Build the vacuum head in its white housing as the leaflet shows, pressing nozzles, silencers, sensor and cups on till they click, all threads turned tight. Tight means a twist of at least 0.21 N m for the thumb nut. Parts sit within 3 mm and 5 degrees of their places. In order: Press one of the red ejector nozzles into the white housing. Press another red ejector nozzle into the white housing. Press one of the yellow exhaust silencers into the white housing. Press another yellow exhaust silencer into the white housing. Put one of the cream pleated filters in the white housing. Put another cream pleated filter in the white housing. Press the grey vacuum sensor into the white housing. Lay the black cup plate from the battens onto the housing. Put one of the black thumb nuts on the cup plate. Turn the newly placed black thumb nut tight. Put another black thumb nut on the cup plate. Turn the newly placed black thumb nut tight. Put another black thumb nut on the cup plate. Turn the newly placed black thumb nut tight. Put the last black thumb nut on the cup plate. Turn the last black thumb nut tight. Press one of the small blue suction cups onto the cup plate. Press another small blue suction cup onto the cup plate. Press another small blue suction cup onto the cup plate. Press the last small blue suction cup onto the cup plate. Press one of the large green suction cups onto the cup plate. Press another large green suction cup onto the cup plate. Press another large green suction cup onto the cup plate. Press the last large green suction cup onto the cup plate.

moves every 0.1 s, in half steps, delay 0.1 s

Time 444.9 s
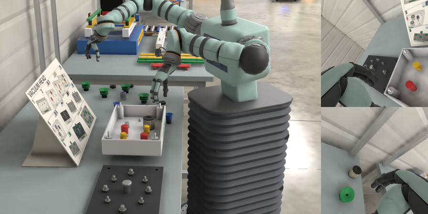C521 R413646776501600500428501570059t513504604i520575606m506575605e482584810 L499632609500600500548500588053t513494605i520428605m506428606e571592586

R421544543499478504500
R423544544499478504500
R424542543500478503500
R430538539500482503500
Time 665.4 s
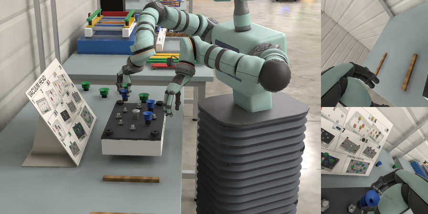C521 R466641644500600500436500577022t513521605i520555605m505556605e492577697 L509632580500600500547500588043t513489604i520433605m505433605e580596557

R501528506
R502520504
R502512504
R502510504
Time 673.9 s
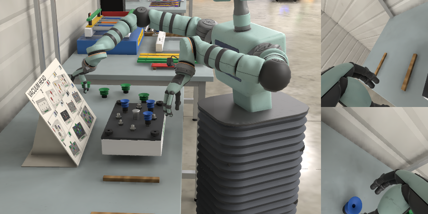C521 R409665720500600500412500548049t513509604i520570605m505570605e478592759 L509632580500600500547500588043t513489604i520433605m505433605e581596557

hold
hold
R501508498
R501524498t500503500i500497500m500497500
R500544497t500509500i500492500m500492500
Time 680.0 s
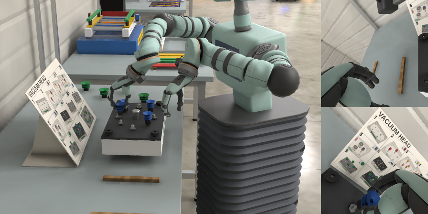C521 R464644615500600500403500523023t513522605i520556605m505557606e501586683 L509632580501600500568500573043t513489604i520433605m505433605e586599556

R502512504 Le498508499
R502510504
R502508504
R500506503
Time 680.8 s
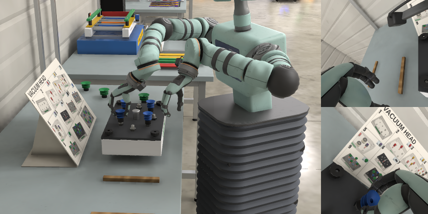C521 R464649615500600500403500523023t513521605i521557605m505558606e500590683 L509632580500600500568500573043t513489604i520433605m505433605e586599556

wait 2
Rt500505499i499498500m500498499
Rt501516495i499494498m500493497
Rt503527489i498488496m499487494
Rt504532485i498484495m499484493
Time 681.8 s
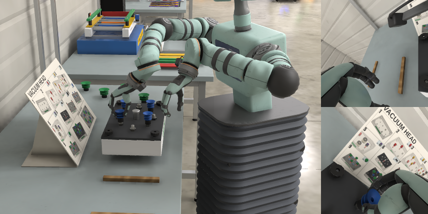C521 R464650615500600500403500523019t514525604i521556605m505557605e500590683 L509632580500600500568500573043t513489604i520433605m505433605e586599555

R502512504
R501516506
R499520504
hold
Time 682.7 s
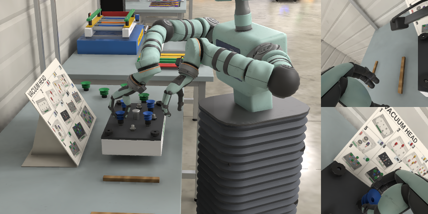C521 R464651615500600500403500523019t514524604i520555605m505556604e500591683 L509632580500600500568500573043t513489604i520433605m505433605e586600555

R502498504
R501492506
R501492506
hold
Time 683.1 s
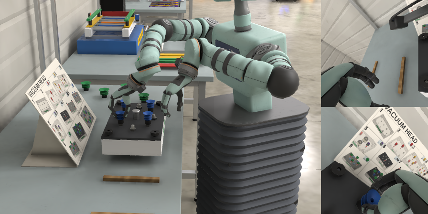C521 R464650615500600500403500523019t514524604i520555605m505556605e500590683 L509633580501600500568500573043t513488604i520433605m505433605e586599555

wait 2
Rt501524490i498488496m499488495
Rt500509498i499496499m500496499
Rt500499500i500501500m500501500
Rt500499500i500501500
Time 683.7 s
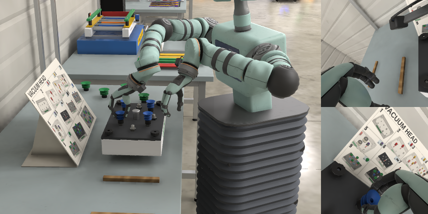C521 R464650615500600500403500523022t515522605i520556605m505557605e500590683 L509632580500600500568500573043t513489604i520433605m505433605e586599556

Rt500499500i500502500m500502500
Rt500499500i500502500m500502500
R502496504t499494500i500506500m500506500
Rt498489499i500510500m500510500
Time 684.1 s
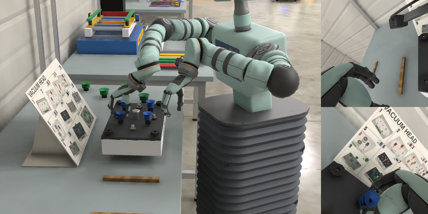C521 R464650615500600500403500523028t515519605i520560605m505560605e500590683 L509632580500600500568500573043t513489604i520433605m505433605e586599556

Rt498491500i500507500m500507500
Rt499495500m500504500
Rt499499500
hold
hold
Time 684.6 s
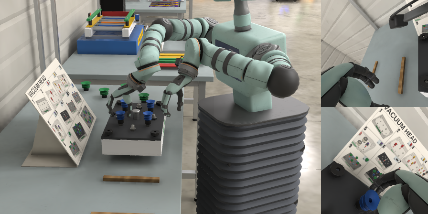C521 R464650615500600500403500523043t513511604i520567605m505567605e500590683 L509632580500600500568500573043t513489604i520433605m505433605e586599556

hold
R502484504
R502470504
R500450510500504500500
R499436517500508500500t500498500i500503500m500503500
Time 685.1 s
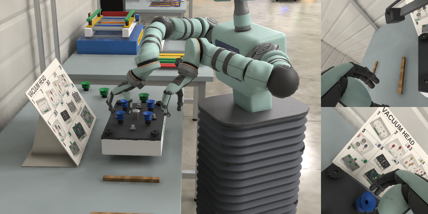C521 R464644616500600500403500524043t513511604i520567605m505567605e500586684 L509632580501600500568500573043t513489604i520433605m505433605e586599555

R496440532500510500500t500492500i500509500m500508500
R491454551500512500500t500490500i500511500m500511500
R483470575500516500500m500508500
R478482594500520500500
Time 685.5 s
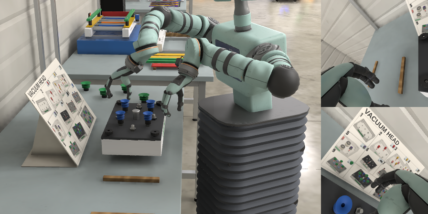C521 R461634626500600500406500533061t513503604i521577605m505577605e496577692 L509632580500600500568500573043t513488604i520433605m505433605e586599556

R478498604500520500500t500498500e457478573
R478510607501520498500e457492573
R478518604501522498500
R479522603501522498500
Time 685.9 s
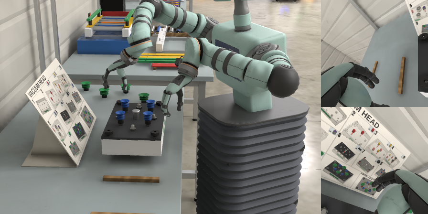C521 R456636648500600499412500547065t512500604i520578605m505578605e487572710 L509632580500600500568500573043t513489604i520433605m505433605e586599555

R478524604503522500500
R478526604503522500500
R478526604501522498500
R478524604501522498500
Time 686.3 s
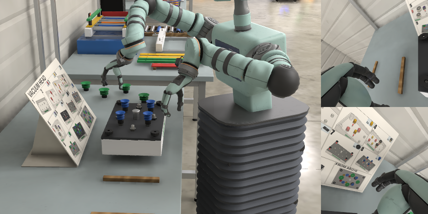C521 R451642670500600499421500561065t512500604i520578605m505578605e482572726 L509632580500600500568500573043t513489604i520433605m505433605e586599555

R478526604501522498500
R479526603500522500500
R479524603502520501500
R479524603503520500500e496520568
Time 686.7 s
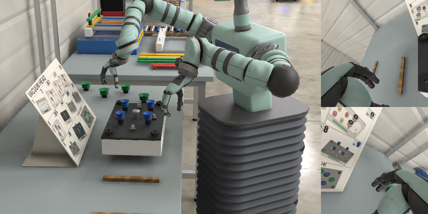C521 R446648693500600500431500573065t512500604i520578605m505578605e480574742 L509632580500600500568500573043t513489604i520433605m505433605e586599555

R478524601501522498500
R478524601500522500500
R478524601502520501500
R480524601502520501500
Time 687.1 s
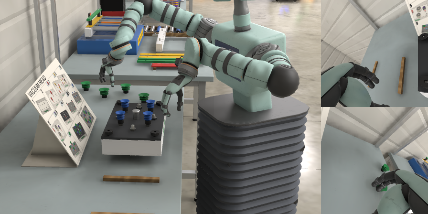C521 R440654715500600500444500583065t512500604i520578605m505578605e481578757 L509632580500600500568500573043t513489604i520433605m505433605e586599555

R480524601500522500500
R479524600500522500500
R479524600502520501500
R479522600502520501500
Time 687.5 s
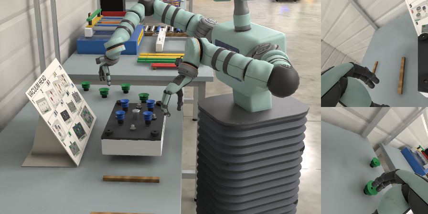C521 R435660737500600500458500591065t512500604i520578605m505578605e484582769 L509632580500600500568500573043t513489604i520433605m505433605e586599555

R482520592500520500500
R485518579500516500500
R489512557502512501500
R493506535502508501500
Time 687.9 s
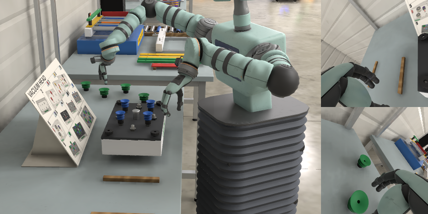C521 R431664754500600500470500595065t512500604i520578605m505578605e487585776 L509632580501600500568500573043t513489604i520433605m505433605e586599555

R498500516
R502498504
hold
hold
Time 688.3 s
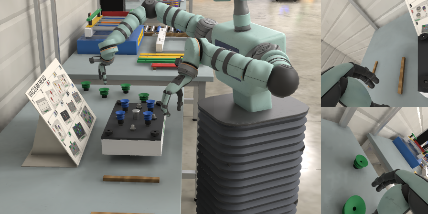C521 R431665756500600500471500596065t512500604i520578605m505578605e487585777 L509632580501600500568500573043t513489604i520433605m505433605e586599555

hold
hold
R501496498
R502496497
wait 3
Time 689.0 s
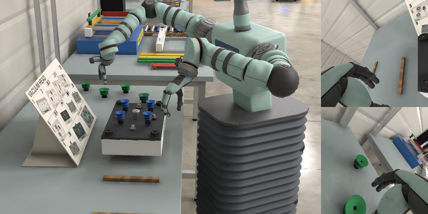C521 R431665755500600500471500596065t512500604i520578605m505578605e487585777 L509632580501600500568500573043t513489604i520433605m505433605e586599555

R503510500
R503524500t500504500i499497500m500497500
R503542500t500509500i499491500m500492500
R503556500t500513500i500487500m500488500
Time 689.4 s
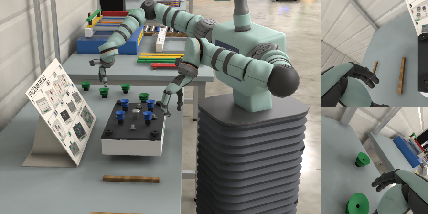C521 R431671755500600500471500596058t513504604i520574605m505575605e486588776 L509632580501600500568500573043t513488604i520433605m505433605e586599555

R503548500t500512500i500489500m500488500
R503530500t501510499i500496500m500495499
R503512500t502525495i499489498m500491497
Rt503536487i498483496m500485494
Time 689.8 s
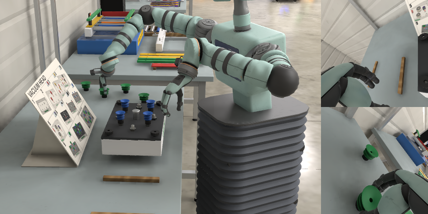C521 R431679755500600500471500596035t513517604i520565605m505565604e484592774 L509632580501600500568500573043t513489604i520433605m505433605e586599555

Rt503534487i498482496m500484495
R502498501i498480495m499482495
Rt502524492i499484497m499486497
Rt501516495i499489498m500491498
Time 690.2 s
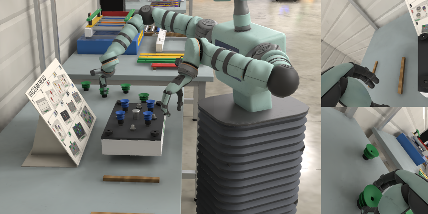C521 R431679755500600500471500596027t513522603i519561605m505561604e484592774 L509632580501600500568500573043t513489604i520433605m505433605e586599555

R501496498t501508498i500495499m500496499
R505492491500496500500t501503500i500498500m500499500 L503498500502504501500
R510486477500490500500t500501500i500499500m500500501 L503498500502508501500
R516478457500482500500t500499500i500499500m500501500 L503496500499516502500
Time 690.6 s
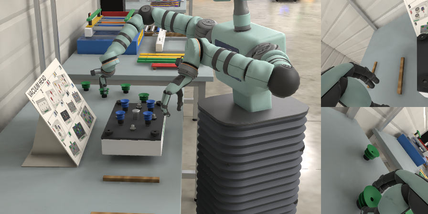C521 R432678753500600500467500595029t513520604i520561605m505561605e484591774 L509632580500600501570499571043t513489604i520433605m505433605e588600555

R520470437500474500500t500499500i501500500m500501500 L504496501499522502500
R524466423500466500500t500499500 L504496501500524500500
R526464414500464500500t500501500i500499500m500499500 L503496500500524500500
R526462414498464499500 L502498501500518500500
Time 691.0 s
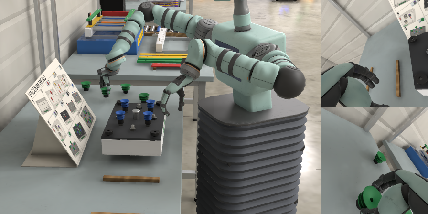C521 R437671736500600501446499584032t513518604i521562605m505562605e483587770 L509632580500600500582500557043t513489604i520433605m505433605e592601555

R526460414498462499500t500501500 L502498501500512500500
R526462414500462500500
R527462415500464500500
R529462414498464499500i500499500
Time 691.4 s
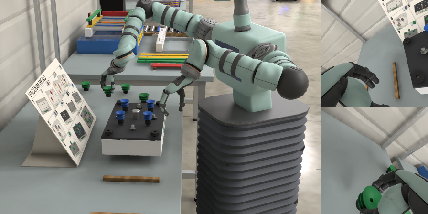C521 R442663717499600501424499565032t513517604i520562605m505562605e481582763 L509632580500600500585500553043t513489604i520433605m505433605e593601555

R527462412498462499500t500501500
R526462414500462500500
R527462415500464500500
R526460414498464499500
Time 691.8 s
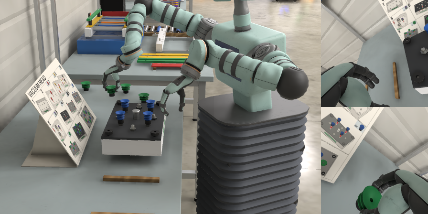C521 R448655698500600501409499541033t512516604i520562605m505562605e480577754 L509632580500600500585500553043t513489604i520433605m505433605e593601555

R526462414498462499500
R526462414498462499500
R527460415498464499500
R527462415499462502500t501502500
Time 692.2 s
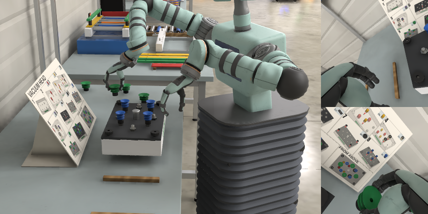C521 R454647678500600501401500514033t512516604i520562605m505562605e481573744 L509632580500600500585500553043t513489604i520433605m505433605e593601555

R526462414499462502500
R525462416498464499500
R526460417498464499500
R527460415497462500500
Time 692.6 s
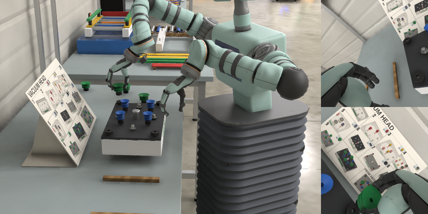C521 R459639659500600501401500486033t513516605i520562605m505562605e482571733 L509632580500600500585500553043t513489604i520433605m505433605e593601555

R527462415497462500500
R525462416497462500500
R525462416498462499500
R525462416498462499500
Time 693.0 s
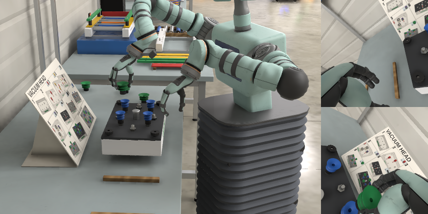C521 R465632639500600501409501458033t513516605i520562605m505562605e484570722 L509632580500600500585500553043t513488604i520433605m505433605e593601555

R525464416497462500500
R526468414497464500500
R527476412497464500500
R526488414497464500500
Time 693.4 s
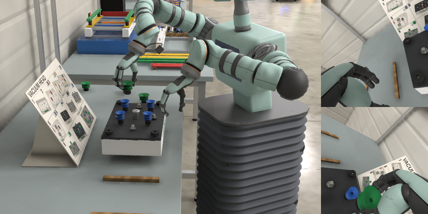C521 R471625619500600501425501434033t513516605i520562605m505562605e487572709 L509632580500600500585500553043t513489604i520433605m505433605e593601555

R524504420497466500500
R516520439497470500500
R511532463497476500500
R506544482497480500500
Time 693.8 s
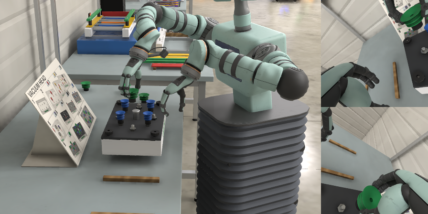C521 R475629605500600501442501419033t513516605i520562605m505562605e490579699 L509632580500600500585500553043t513488604i520433605m505433605e593601555

R502548494499480502500
R500540500499484502500
R500528503498488499500
R502514504
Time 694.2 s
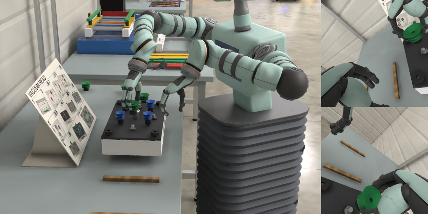C521 R475639604500600500452500412033t513516605i520562605m505562605e488586699 L509632580500600500585500553043t513489604i520433605m505433605e593601555

hold
hold
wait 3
R501496506
R501496506
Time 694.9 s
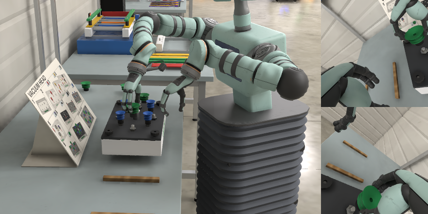C521 R475639604501600500453500412033t513516605i520562605m505562605e487586699 L509632580500600500585500553043t513489604i520433605m505433605e593601555

hold
hold
R500504503
R500512503
